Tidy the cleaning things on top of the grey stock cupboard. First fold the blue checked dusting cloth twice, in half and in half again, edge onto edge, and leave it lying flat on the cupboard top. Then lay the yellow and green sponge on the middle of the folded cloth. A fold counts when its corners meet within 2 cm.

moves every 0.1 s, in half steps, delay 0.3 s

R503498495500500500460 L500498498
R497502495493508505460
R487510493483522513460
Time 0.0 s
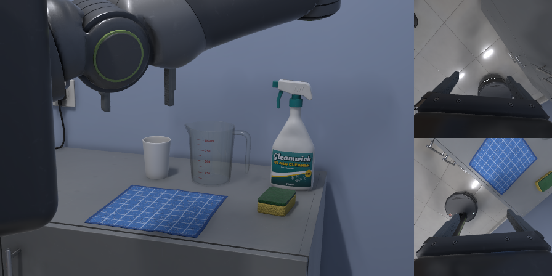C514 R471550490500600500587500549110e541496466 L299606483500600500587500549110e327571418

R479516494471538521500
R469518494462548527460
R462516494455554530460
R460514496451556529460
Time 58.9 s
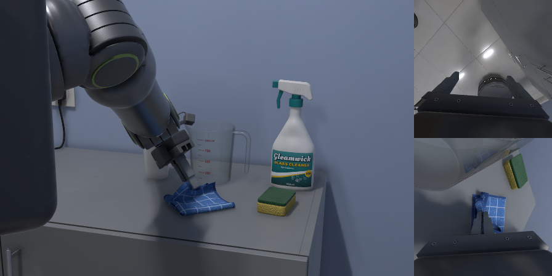C514 R496611554552580471550443434003e476556498 L299606483500600500587500549110e327571417

hold
R502496492500500500513
R502498492
R497490495500502510515
R488474500497506526500
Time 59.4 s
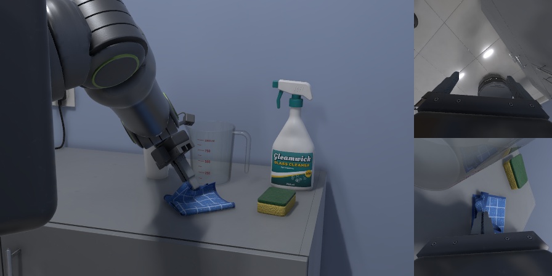C514 R496611554553580470550443435003e476556498 L299606483500600500587500549110e327571417

R485464505503506537522
R487460505515504544500
R493458503527500536500
R498458502537498520500
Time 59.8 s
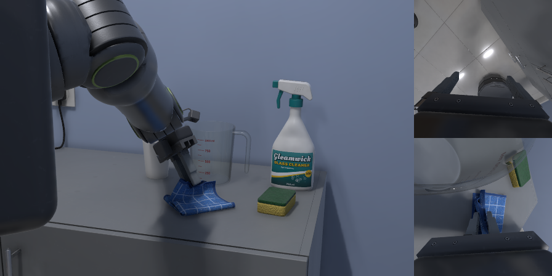C514 R494608555541585468555449434025e478553499 L299606483500600500587500549110e327571417

R500462500536496501500
R504464499528496481500
R505472497517498475500
R501484496508498483500
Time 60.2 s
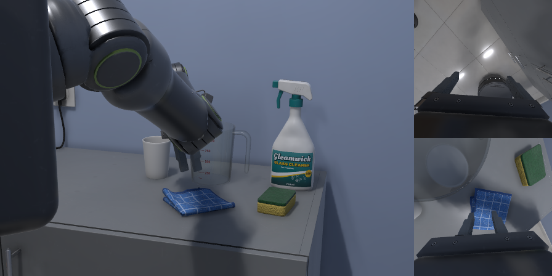C514 R493599557523597489564477426040e495557493 L299606483500600500587500549110e327571417

R500494498
hold
hold
hold
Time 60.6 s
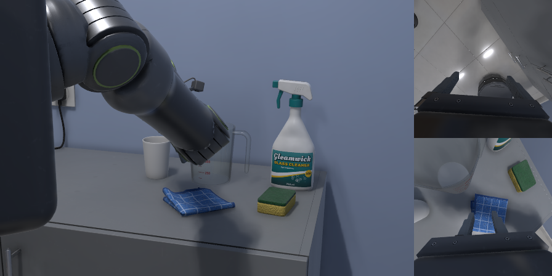C514 R494595557535594501562477425040e499561489 L299606483500600500587500549110e326571417

R496506491507486506500
R491516486514468511500
R491518484518454514500
R492516490517444516500
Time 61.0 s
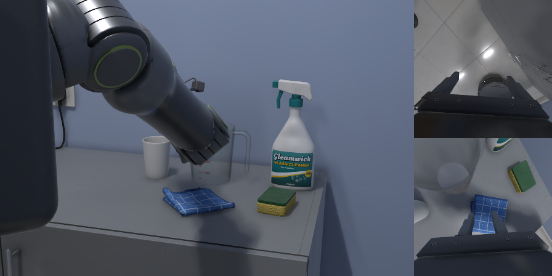C514 R494595557535594502564478426040e499561489 L299606483500600500587500549110e327571417

R491516496515438515500
R489516502515438515500
R489514504518438514500
R491514504518438512500
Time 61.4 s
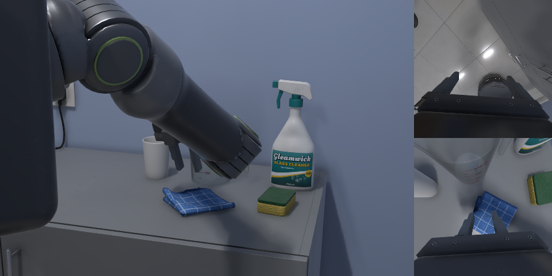C514 R492599555520595524588494453040e512564479 L299606483500600500587500549110e327571417

R493514505518438510500
R493512507519438508500
R494514509518436504500
R494516511513438498500
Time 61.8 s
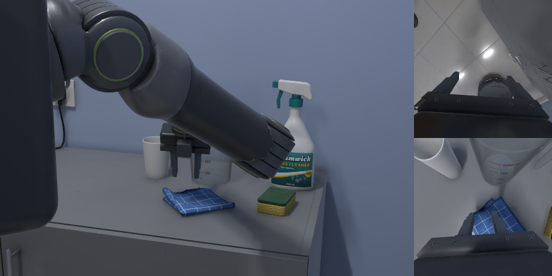C514 R490603556495592539600506499040e525561470 L299606483500600500587500549110e326571417

R494518511509444496500
R494516509507454495500
R497510504505472497500
hold
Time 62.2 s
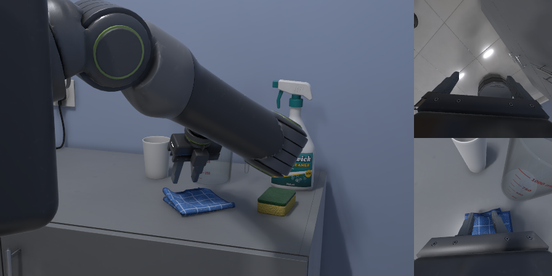C514 R489607559474587541589505545040e529559467 L299606483500600500587500549110e326571417

hold
hold
R502510500506500501500
R504522503510496500500
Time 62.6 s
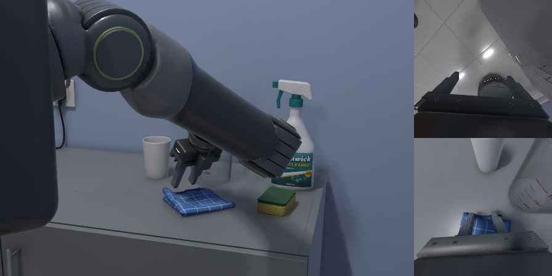C514 R488609560468587539580502560040e527560468 L299606483500600500587500549110e326571417

R504526503504494501500
R500522502496494501505
R496512499496500501500
R496502497498506500512
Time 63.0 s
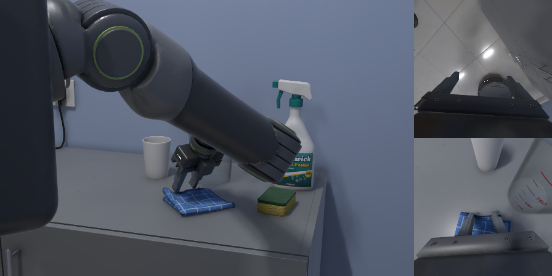C514 R489613561467585541579500562040e527561467 L299606483500600500587500549110e326571417

R497502493500508500500
R495502495500508500520
R495502495500508498500
R497502495500508500507
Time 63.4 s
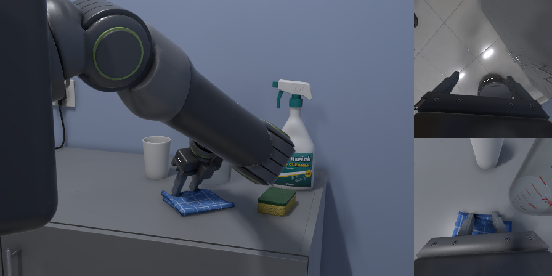C514 R488615561467586540579502561042e524563468 L299606483500600500587500549110e326571417

R497502495498508500500
R497502495498508500500
hold
hold
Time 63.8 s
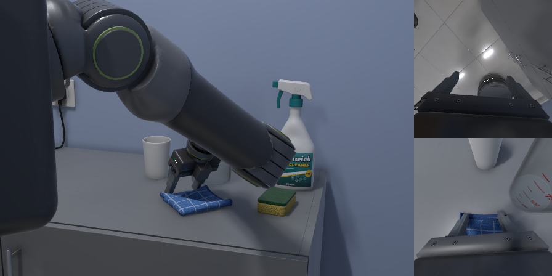C514 R487615561469585542582502557066e525564467 L299606483500600500587500549110e327571418

hold
R499484494498504502500
R500466492497514504490
R499462494494536507490
R500470492488556510488
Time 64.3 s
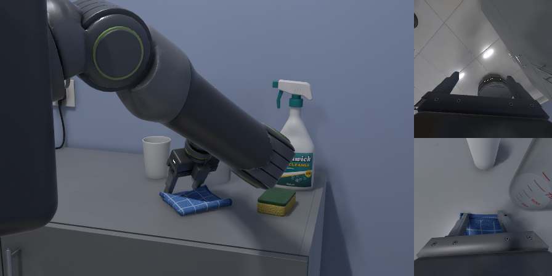C514 R487615561471586543584501555066e524564467 L299606483500600500587500549110e327571418

R500476492482566507500
R499480494479568502488
R499482496480568500500
R501484494482570498495
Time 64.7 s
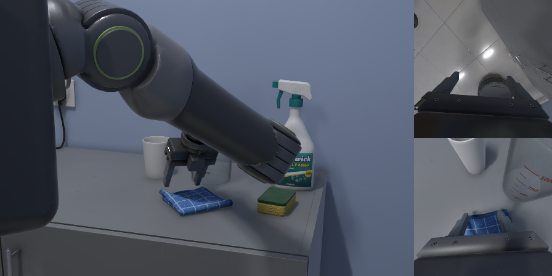C514 R487609560478587544595508531062e527562467 L299606483500600500587500549110e326571417

R502484492484570497500
R500482492485568493494
R500482492487570491500
R499482494492568490494
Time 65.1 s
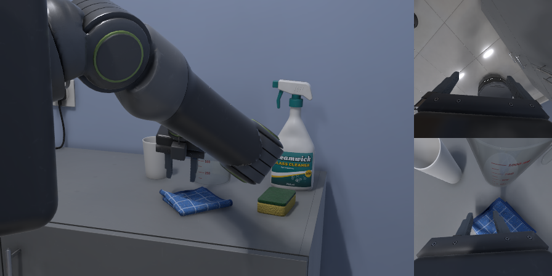C514 R487605559499593537597509478045e519564473 L299606483500600500587500549110e326571417

R500490500491560492500
R499498504493550494500
R500500502496528497500
R500498500500508498500
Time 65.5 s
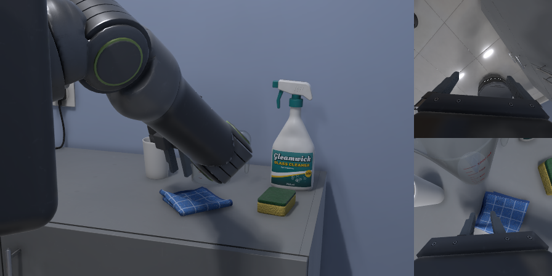C514 R487602558521595523573500431033e506566481 L299606483500600500587500549110e327571417

hold
R499496496500500500500
hold
hold
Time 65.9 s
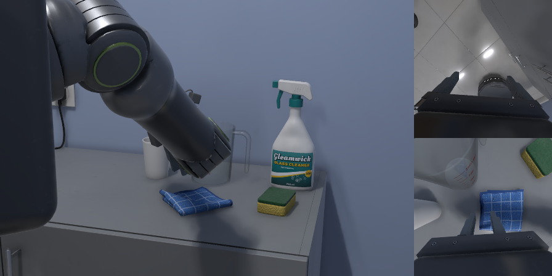C514 R487602559528595513554496416033e499565485 L299606483500600500587500549110e327571417

R505520507497506504493
R507540514493512505500
R510548512493512505500
R511548508495510505500
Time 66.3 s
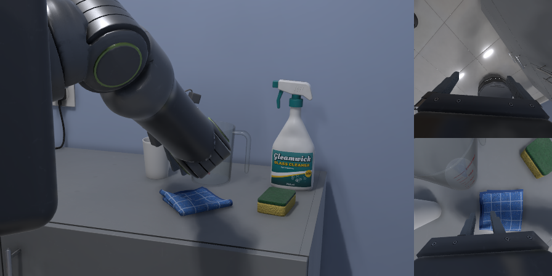C514 R487602559528595513554496416033e499565485 L299606483500600500587500549110e327571417

R509538504497506504500
R506526499500502500494
R505512495
R504502491500500500493
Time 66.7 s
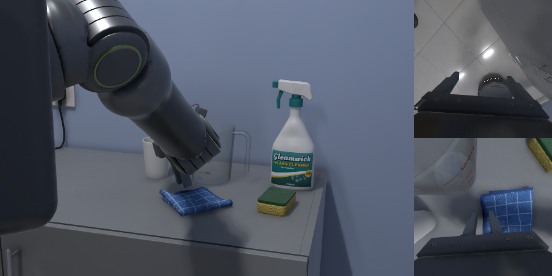C514 R489612563525597506547493412026e494565488 L299606483500600500587500549110e327571417

R504502489
R504502489500500500493
R504502489500500500493
R504504489
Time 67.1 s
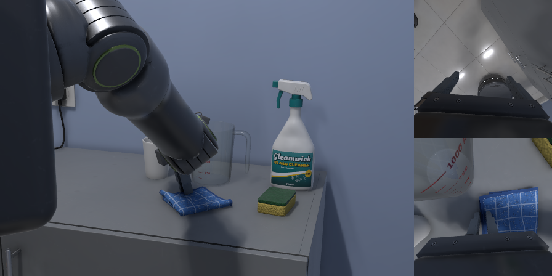C514 R491616562525597505546493412013e494565488 L299606482500600500587500549110e327571417

R504504489
R504504489
R504504491
hold
